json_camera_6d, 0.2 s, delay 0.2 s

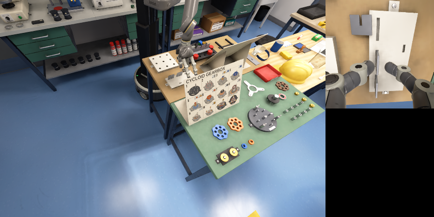R 147 -306 1004, 1 61 79, 45 71 -55, 17, tips 0 -22 176, 30 124 157, 0 19 178, -30 125 157. Base. Camera 1588, 4 -54 -84
{"arm": {"position": [0.147, -0.306, 1.004], "rotation": [0.895, -0.355, 0.270, 0.446, 0.706, -0.550], "gripper": 0.017, "thumb": [0.000, -0.022, 0.176], "index": [0.030, 0.124, 0.157], "middle": [0.000, 0.019, 0.178], "ring": [-0.030, 0.125, 0.157]}, "base": [0.000, 0.000, 0.000]}

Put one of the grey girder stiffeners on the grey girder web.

{"arm": {"position": [0.147, -0.292, 1.026], "rotation": [0.891, -0.362, 0.274, 0.454, 0.703, -0.548], "gripper": 0.017, "thumb": [0.000, -0.022, 0.176], "index": [0.030, 0.124, 0.157], "middle": [0.000, 0.019, 0.178], "ring": [-0.030, 0.124, 0.157]}, "base": [0.000, 0.000, 0.000]}
